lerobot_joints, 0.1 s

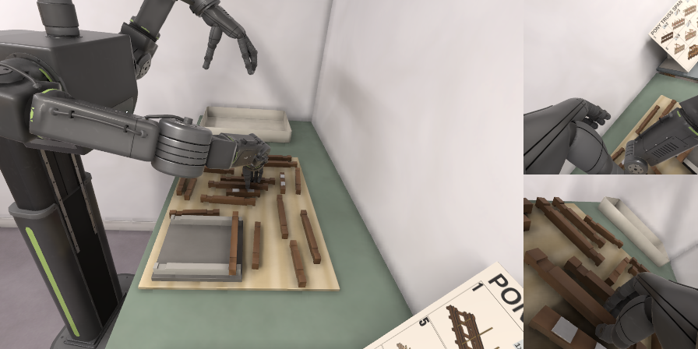R joints 80 -1 -110 71 111 -36 -39, 449 169 34, 0 0 -100, -13 99 0, 13, tips 13 24 104, 18 50 106, 3 50 105, -11 49 102, -23 47 92. L joints 153 23 -112 114 108 -71 84, 411 19 428, 0 0 -100, -100 0 0, 81, tips 13 10 103, 18 -89 104, 3 -90 105, -11 -90 102, -24 -88 86. Torso joints 775. Base. Camera 557 -619 556, -7 85 -52, 99 13 8
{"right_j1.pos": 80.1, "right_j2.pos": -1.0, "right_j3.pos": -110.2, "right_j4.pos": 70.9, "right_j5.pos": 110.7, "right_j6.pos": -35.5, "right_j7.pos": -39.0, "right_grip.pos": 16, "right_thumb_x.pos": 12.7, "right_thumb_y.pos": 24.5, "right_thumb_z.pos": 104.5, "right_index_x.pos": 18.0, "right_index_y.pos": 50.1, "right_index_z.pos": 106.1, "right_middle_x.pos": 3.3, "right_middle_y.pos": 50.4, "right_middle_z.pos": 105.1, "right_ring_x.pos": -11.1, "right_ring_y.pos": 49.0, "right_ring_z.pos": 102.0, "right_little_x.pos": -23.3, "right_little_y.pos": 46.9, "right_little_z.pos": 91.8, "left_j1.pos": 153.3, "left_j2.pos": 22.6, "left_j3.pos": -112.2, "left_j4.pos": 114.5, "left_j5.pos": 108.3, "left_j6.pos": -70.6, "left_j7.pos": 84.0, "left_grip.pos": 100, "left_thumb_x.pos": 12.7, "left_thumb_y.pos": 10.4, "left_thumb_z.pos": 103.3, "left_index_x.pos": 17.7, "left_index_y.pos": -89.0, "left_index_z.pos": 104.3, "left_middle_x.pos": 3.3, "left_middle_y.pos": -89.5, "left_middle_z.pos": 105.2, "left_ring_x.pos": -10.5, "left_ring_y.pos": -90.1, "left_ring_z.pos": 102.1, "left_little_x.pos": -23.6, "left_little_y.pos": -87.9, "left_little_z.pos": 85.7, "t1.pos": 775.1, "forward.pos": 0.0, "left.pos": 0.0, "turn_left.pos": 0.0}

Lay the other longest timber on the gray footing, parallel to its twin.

{"right_j1.pos": 83.9, "right_j2.pos": 4.0, "right_j3.pos": -107.6, "right_j4.pos": 78.4, "right_j5.pos": 114.5, "right_j6.pos": -41.2, "right_j7.pos": -45.8, "right_grip.pos": 0, "right_thumb_x.pos": 12.6, "right_thumb_y.pos": 29.7, "right_thumb_z.pos": 103.4, "right_index_x.pos": 17.8, "right_index_y.pos": 47.4, "right_index_z.pos": 104.9, "right_middle_x.pos": 3.3, "right_middle_y.pos": 49.3, "right_middle_z.pos": 104.7, "right_ring_x.pos": -10.9, "right_ring_y.pos": 47.9, "right_ring_z.pos": 101.5, "right_little_x.pos": -23.3, "right_little_y.pos": 47.1, "right_little_z.pos": 91.8, "left_j1.pos": 153.3, "left_j2.pos": 22.5, "left_j3.pos": -112.1, "left_j4.pos": 114.3, "left_j5.pos": 108.4, "left_j6.pos": -70.7, "left_j7.pos": 83.9, "left_grip.pos": 100, "left_thumb_x.pos": 12.7, "left_thumb_y.pos": 10.4, "left_thumb_z.pos": 103.3, "left_index_x.pos": 17.7, "left_index_y.pos": -89.0, "left_index_z.pos": 104.3, "left_middle_x.pos": 3.3, "left_middle_y.pos": -89.5, "left_middle_z.pos": 105.2, "left_ring_x.pos": -10.5, "left_ring_y.pos": -90.1, "left_ring_z.pos": 102.1, "left_little_x.pos": -23.6, "left_little_y.pos": -87.9, "left_little_z.pos": 85.7, "t1.pos": 774.2, "forward.pos": -0.1, "left.pos": 0.0, "turn_left.pos": 0.0}
